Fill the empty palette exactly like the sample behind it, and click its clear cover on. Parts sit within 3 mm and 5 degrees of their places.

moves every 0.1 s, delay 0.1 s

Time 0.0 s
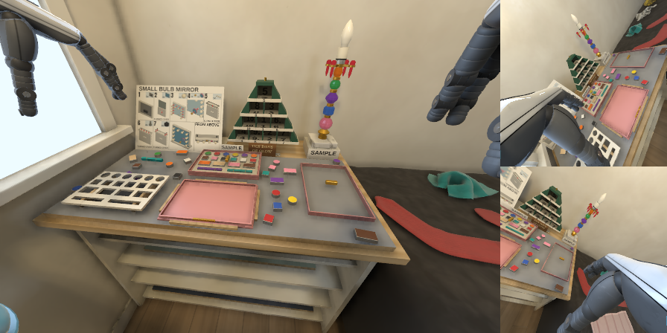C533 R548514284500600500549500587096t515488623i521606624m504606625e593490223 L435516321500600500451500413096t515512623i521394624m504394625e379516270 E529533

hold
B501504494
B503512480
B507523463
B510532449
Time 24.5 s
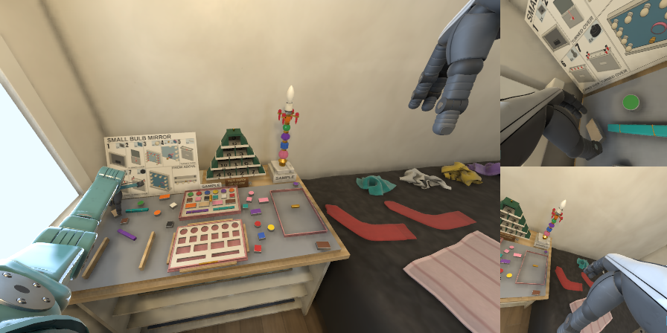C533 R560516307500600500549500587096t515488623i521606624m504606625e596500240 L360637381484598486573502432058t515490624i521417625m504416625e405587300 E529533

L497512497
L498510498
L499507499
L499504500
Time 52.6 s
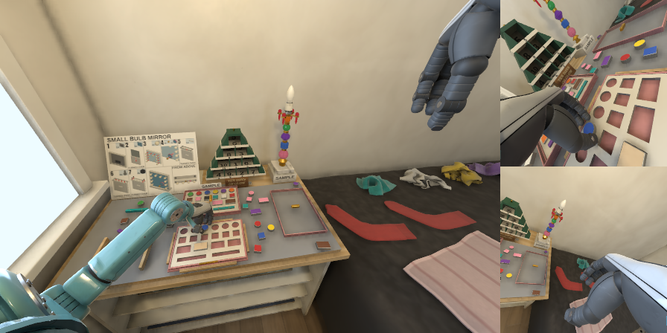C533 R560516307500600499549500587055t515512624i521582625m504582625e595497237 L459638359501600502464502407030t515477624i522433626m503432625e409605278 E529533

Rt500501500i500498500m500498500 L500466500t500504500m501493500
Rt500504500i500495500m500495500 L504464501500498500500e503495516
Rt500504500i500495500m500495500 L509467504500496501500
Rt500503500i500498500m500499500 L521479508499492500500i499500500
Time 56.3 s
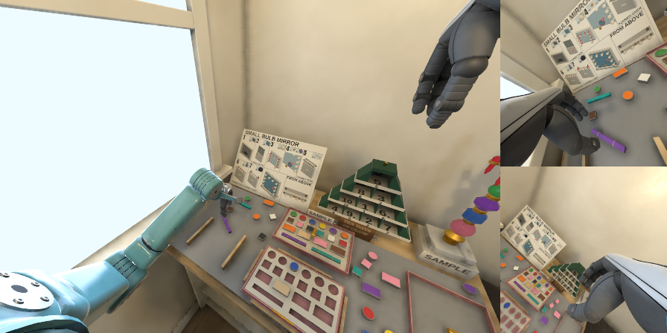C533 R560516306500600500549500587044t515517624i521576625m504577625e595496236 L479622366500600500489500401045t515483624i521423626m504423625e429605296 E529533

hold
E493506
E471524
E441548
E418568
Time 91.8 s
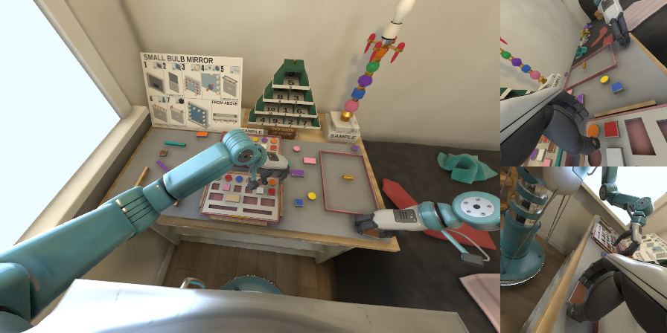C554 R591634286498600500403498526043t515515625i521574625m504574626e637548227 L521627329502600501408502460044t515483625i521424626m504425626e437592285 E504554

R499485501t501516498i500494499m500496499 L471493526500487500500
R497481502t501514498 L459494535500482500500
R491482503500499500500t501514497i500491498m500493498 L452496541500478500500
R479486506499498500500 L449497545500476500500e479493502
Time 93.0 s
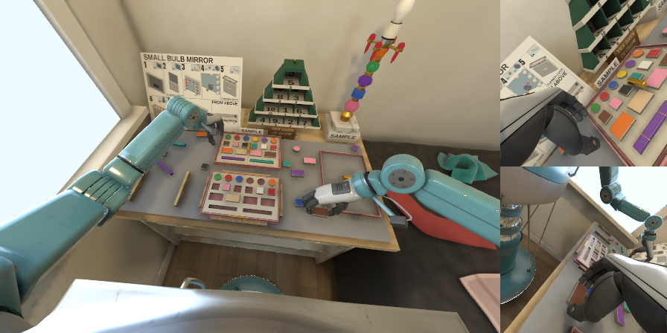C554 R550624299500600495402501518041t516517624i521573625m504573625e624572250 L466625377501600502472502404044t515483625i521424626m504424625e423583290 E504554

R437507519498496499500 L465508531500484501500
R445507516498497500500 L478506520501490501500
R456507513499498500500 L489503510501495501500
R472505509 L497501504
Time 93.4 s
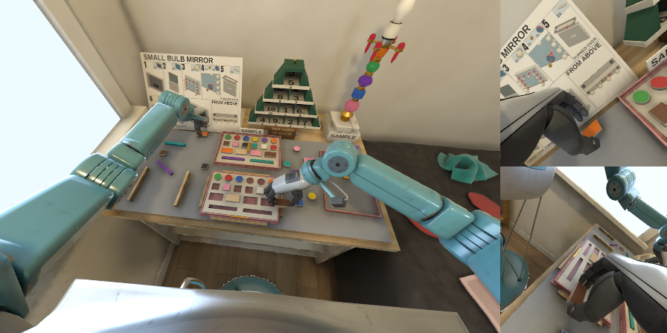C554 R524627307502600491401503513041t516517624i521573625m504573625e604583268 L450628390500600502496502400044t515483625i521424626m504424625e427577295 E504554

R486503504
R495501502 L501500500500500500500
hold
hold
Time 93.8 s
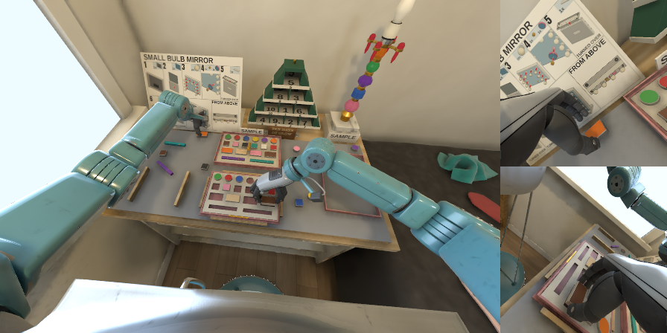C554 R516628310502600491401503512041t516517624i521573625m504573625e597585272 L449628391500600502498502400044t515483625i521424626m504424625e428577296 E504554

hold
Rt500514498i500491498
hold
hold
R500503500500499500500 L500506499
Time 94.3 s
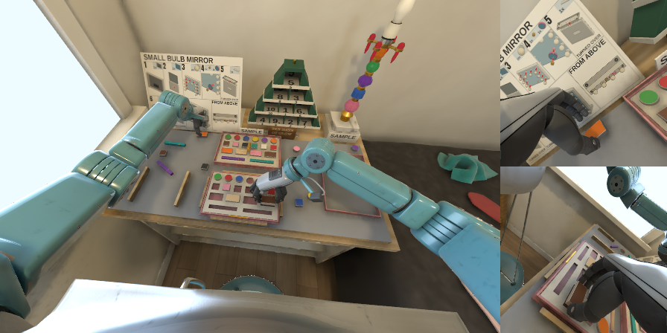C554 R516628310502600491401503512041t515517624i521573625m504573625e597585272 L449628391500600502497502400044t515483625i521424626m504424625e428577296 E504554

R500506499500498500500 L500512499
R500506499 L501513499
R500504500 L501510500
R499503502 L500507500
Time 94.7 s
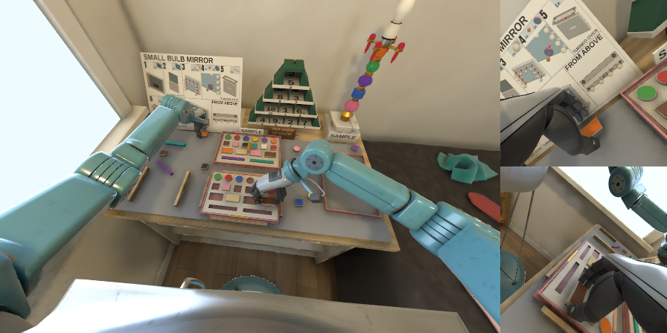C554 R516630309502600491401503510041t515517624i521573625m504573625e596585272 L449631391500600502498502400044t515483625i521424626m504424625e429577296 E504554

R498502502500500501500 L500504500
R499501500505500502500 L500502500
R500501498509500504500
R501501498507500503500
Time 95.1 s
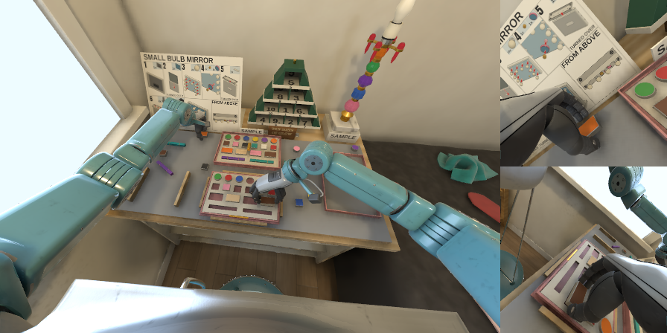C554 R516631310501600494401501510041t515517624i521573625m504573625e597586271 L450634391500600502497502400044t515483625i521424626m504424625e430578296 E504554

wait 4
R500501500
hold
R501502500
hold
hold
R500500500
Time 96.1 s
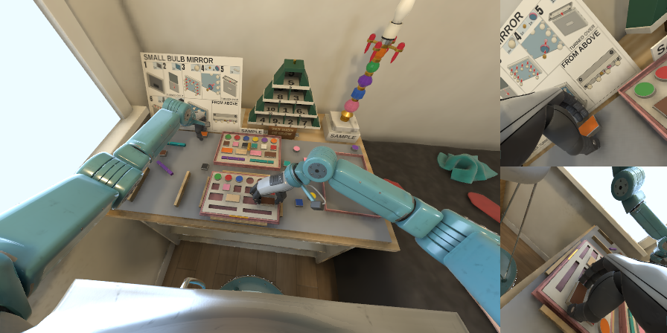C554 R516631310498600500401498510041t515517624i521573625m504573625e599587269 L450634391500600502497502400044t515483625i521424626m504424625e430578296 E504554

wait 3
R500501500t500509499i500495499m500497499 Lt500493500i500506500m500504500
Rt500502500i500499500m500499500 L500500500500501500500t500492500m500505500
Rt500499500i500501500m500501500 Li500507500m500505500
Rt500498500i500501500m500501500 Lt500494500i500507500m500505500
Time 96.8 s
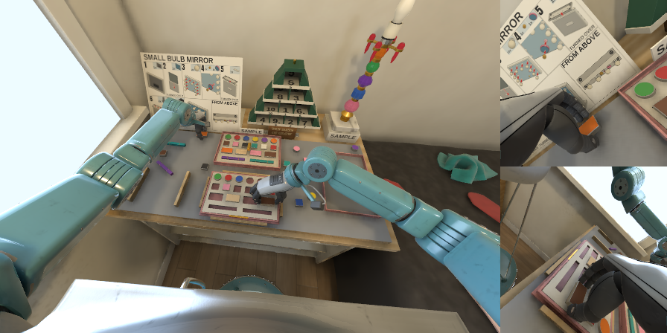C554 R516631310498600500401498510042t515516624i521573625m504574625e598587269 L450634391500600502497502400034t515477625i521429626m504428625e430578296 E504554

Rt500498500i500502500m500502500 Lt500495500i500507500m500505500
R501500501t500497500i500502500m500503500 Lt500495500i500507500m500505500
R501495500t500494500i500506500m500506500 Lt500498500m500505500
R501489500 L500499500t500500499i500502499m500505500
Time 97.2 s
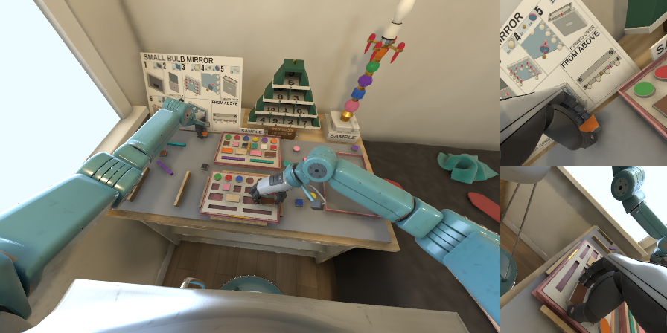C554 R516631310498600500401498510045t515516624i521576625m504576625e598587269 L450634391500600502497502400024t515473625i521435626m504433625e430578296 E504554

R502488501500502500500t500496500 L500492500i500501499m500502500
R505490501500505500500t500501500 L500485499t501492498i500506498m500500499
R513491502500511500500 L501481496t501486497i500509498m500501499
R521492503500518500500 L503482491t501483496i499511497m500503498
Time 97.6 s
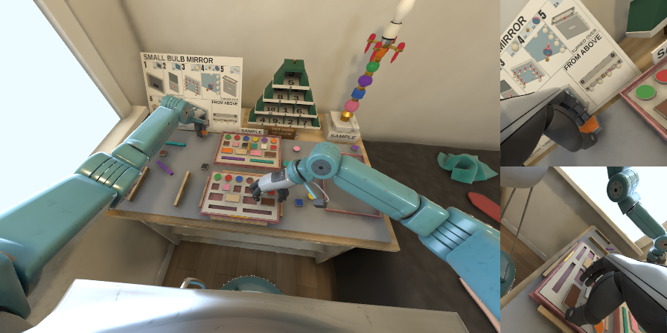C554 R517627310498600500401498514055t515511624i521581625m504581625e600585269 L450630391500600502497502400023t515474624i521436626m504435625e429577296 E504554

R530494505500526500500 L507486478499500500500i499511497
R536496506500532500500 L511490465498501499500
R539499507500534500500 L515495450498502499500m500504499
R539502507500534500500 L518497441498502499500t502485496
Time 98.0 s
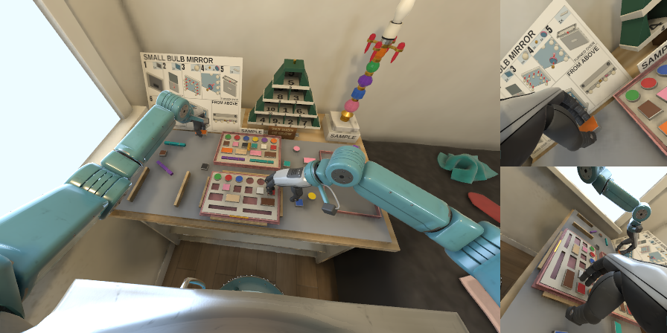C554 R529624312498600501412498547053t515512624i521581625m504581625e609584260 L452624382500600501496501400021t514472624i521436626m504435625e422582290 E504554

R539505507500534500500 L520500436497502499500
R538507506500533500500 L521501435497502499500
R533509506500529500500 L521502435497502499500e485515470
R526508505500524500500 L521504435497502499500
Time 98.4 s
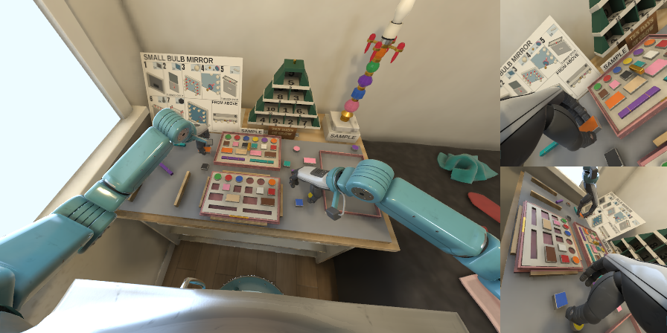C554 R545626315499600501445498584053t515512624i521581625m504581625e616585249 L460623356502600499493499400021t514472624i521437626m504435625e414592277 E504554

R517506503500516500500 L520507436497502499500
R508503501500508500500 L520509437496502499500
R503502500500503499500 L517509445497502499500
L514509456498502499500
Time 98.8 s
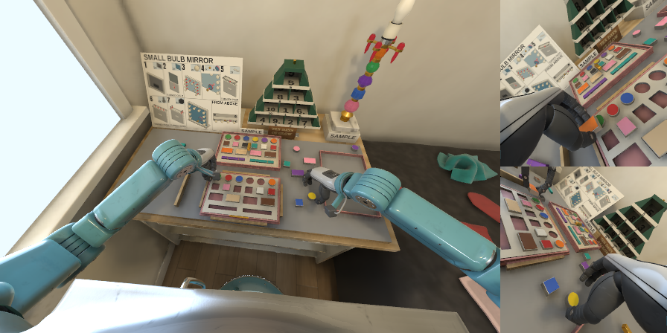C554 R553628317498600501468498595053t515512624i521581625m504581625e616586244 L469626329503600496491496401021t514472624i521437626m504435625e410598264 E504554

L509506472498501499500
L505504485
L503502494
hold
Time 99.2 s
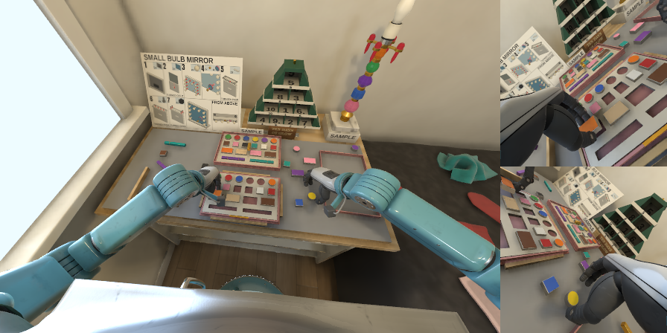C554 R553629317499600502468498595053t515512624i521581625m504581625e616586244 L473628316504600494489494401021t514472624i521437626m504435625e410601257 E504554

L500500500
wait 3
Lt503485496
hold
R500499500
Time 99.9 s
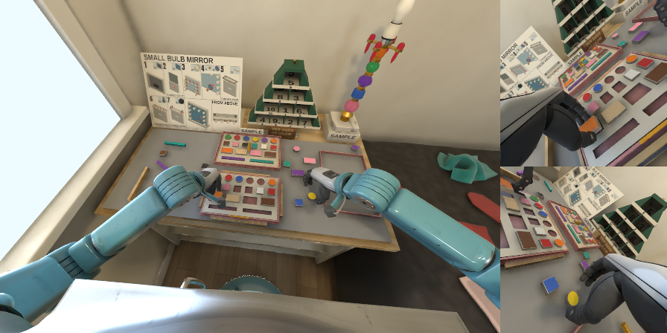C554 R553629317499600502468498595053t515512624i521581625m504581625e616586244 L473629315504600493489494401021t514472624i521437626m504435625e410601256 E504554

hold
hold
hold
R500505500t500501500i500499500 L501503500
R500510499t500506500i500497500m500498500 L501506501
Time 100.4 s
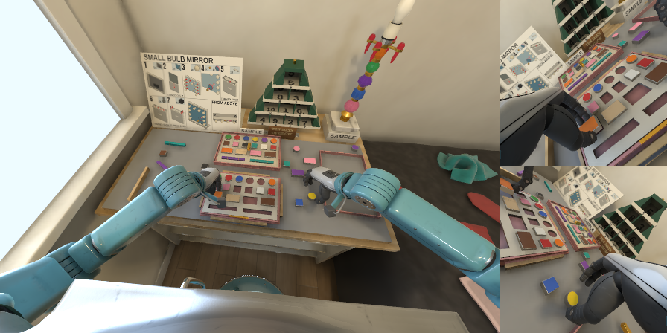C554 R553628317499600502468498595053t515512624i521581625m504581625e616586244 L473629315504600493489494401021t515472624i521436626m504435625e410601256 E504554

R500512499t500503500i500498500 L501506500
R501511500t500503500i500498500 L500504500
R500508500t500507499i500495499m500497499 L498502502
R500504500t500501500i500499500m500499500 L497501503
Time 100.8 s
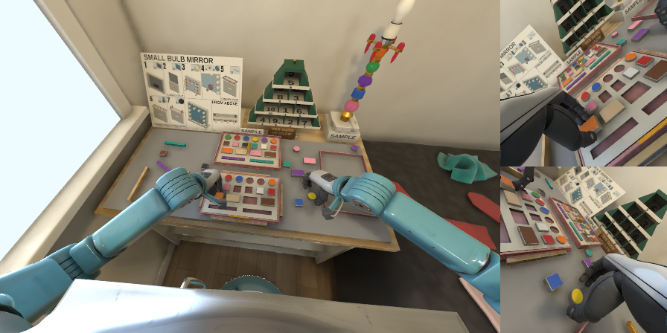C554 R554633317499600502468498595047t515516624i521578625m504579625e615588243 L474631315504600493489494401021t515472624i521436626m504435625e410602256 E504554

Rt500506500i500496500m500497500 L499502501505500502500
R500501500t500497500i500501500m500499500 L501502498509500504500
Rt500498500i500501500 L501501498507500503500
hold
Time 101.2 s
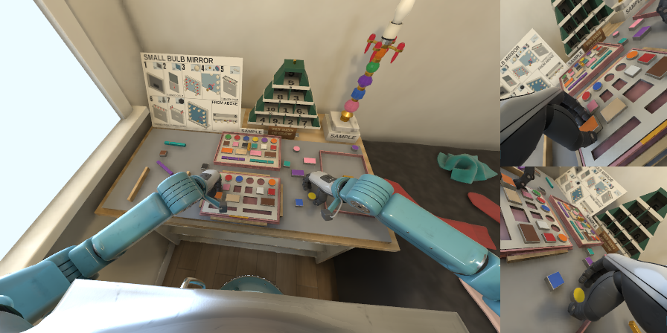C554 R554634317499600502468498595041t515520624i521575625m504577625e615588243 L473631316501600500489500401021t515472624i521437626m504435625e409602254 E504554

hold
hold
Rt500505500i500496500m500495500 Lt501493498i500506498m500502499
R500499500 Lt500501500i500501500m500501500
Ri500496500 Li500499500m500499500
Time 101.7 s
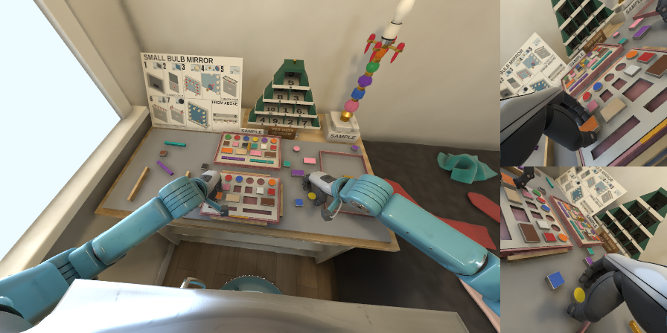C554 R553634317499600502468498595040t515519624i521575625m504574625e615588243 L473631316500600502489502401022t515472624i521436626m504435625e409602254 E504554

Rt500503500i500496500m500496500 Lt500501500i500498500m500498500
Rt500503500i500496500m500496500 L500500499t500502500i500498500m500497500
Rt500503500i500496500m500496500 L500499500t500503500i500497500m500497500
Rt500503500i500496500m500496500 L500494500t500505500i500494500m500496500e499498505
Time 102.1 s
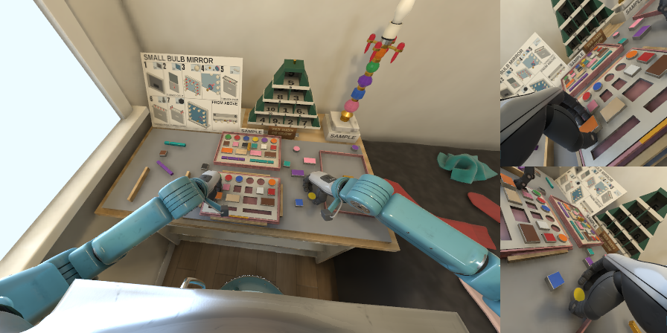C554 R553634316499600502468498595031t515523624i521570625m504569625e615588243 L473631316500600502489502401026t515474624i521434626m504433625e409602254 E504554

Rt500503500i500496500m500496500 L500489501i500495499
Rt500504500i500496500m500496500 L498488503t500501500
R500498500i500496500m500496500 L494490507
R500492500t500504500i500496500m500495500 L485491518
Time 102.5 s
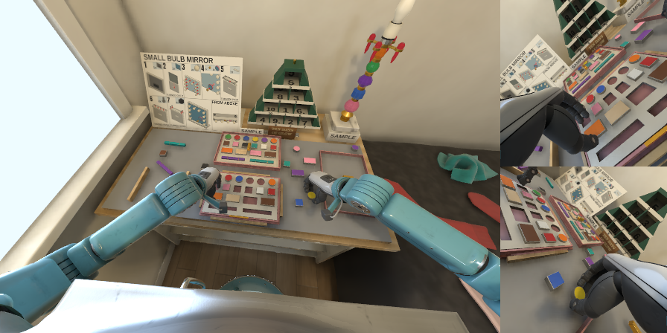C554 R553634316499600502468498595023t516527624i521566625m504565625e615588243 L473627317500600502489502401034t515478624i521429625m504430625e409601256 E504554

R499485501t500499500i500498500m501500500 L476493529500501500500i500501500
R496482501t500505499m500500499 L467494541
R490482503t500510498i500496499m500498499 L461495548500501500500
R476486507499499500500t501514497i500493498m500496499 L458497552500502500500
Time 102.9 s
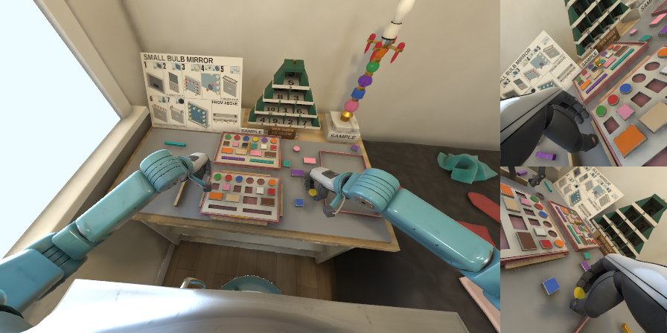C554 R552628317500600502468498595022t515527624i521564625m504564625e615587244 L462624330500600502488502401033t515477624i521429625m504429625e404597260 E504554

R460490511498498499500m500496499 L457499553501502500500
R445495515497497498500t501513496i499491497m500494498 L457501553
R435499518497497497500 L457503553501501500500
R431504520497497497500 L457506552500502500500
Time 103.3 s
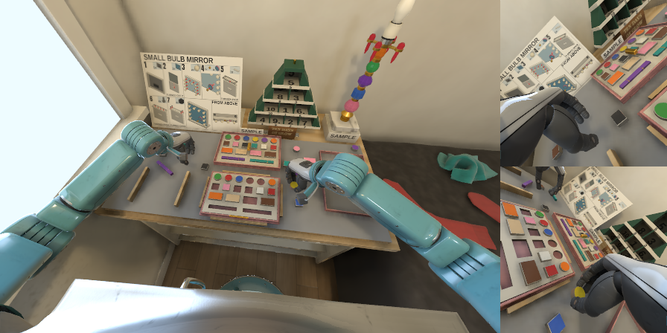C554 R534624322501600498465502594019t516529624i521564625m504563625e603592256 L443624353500600502486502401033t515477624i521430625m504429625e399589267 E504554

R432507519497496498500t501513497e439502537 L459509551
R440508516497497498500 L465509544501501500500
R452507513498498498500 L472509535
R469505508 L482507522501501501500
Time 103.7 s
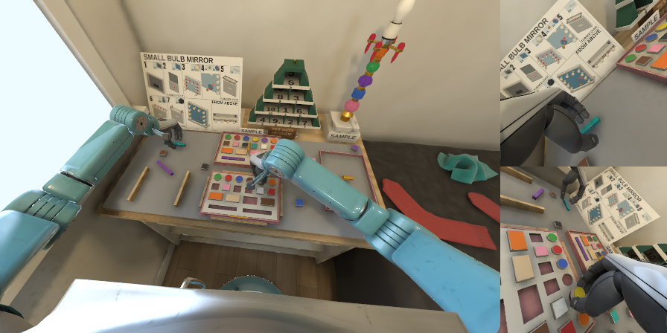C554 R507627329506600493462508592019t516529624i521563625m503563625e577594272 L427627372501600502484502401033t515477624i521430625m504429625e401583278 E504554

R484503504500499500500 L491504512
R495502501
L500501501
hold
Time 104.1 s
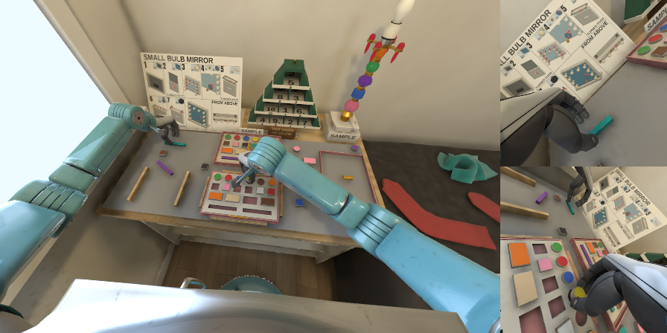C554 R501628331507600493460509591019t516529624i521563625m503563625e569593275 L423628377500600502483502401033t515477624i521430625m504429625e404581282 E504554

R500500500
hold
hold
R500503500 L500506499t500498500
R501506500 L500511499500499500500t500494499i500503500m500502500
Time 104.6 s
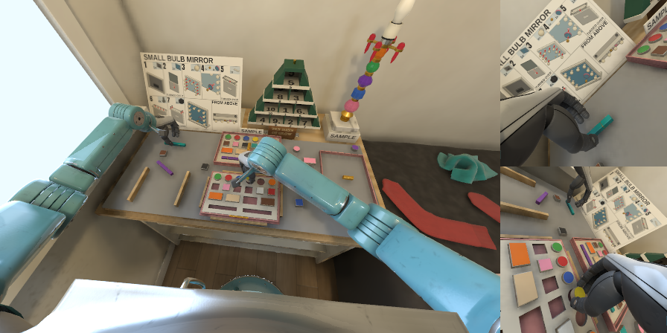C554 R501628331506600493460509591019t516529624i521563625m503563625e569593275 L423629377500600502483502401033t515477624i521430625m504429625e404581282 E504554

R501507500 L500512499t500498500i500501500m500501500
R500505500 L500510500t500494499i500503500m500502500
R499502502 L500507500t500502500i500499500m500500501
R498501503501500501500 L500504500m500500501
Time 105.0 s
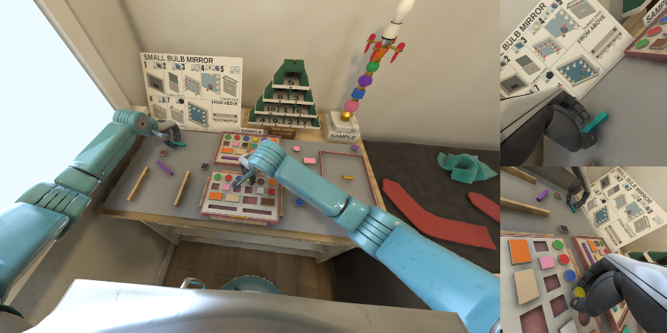C554 R501631331506600493460509591019t516529624i521563625m503563625e569594274 L423634377500600502484502401026t515473624i521432625m504431625e405582282 E504554

R499501501505500505500 L500502500i500499500m500499500
R501501498509500507500 Lm500500499
R502501498507500506500
hold
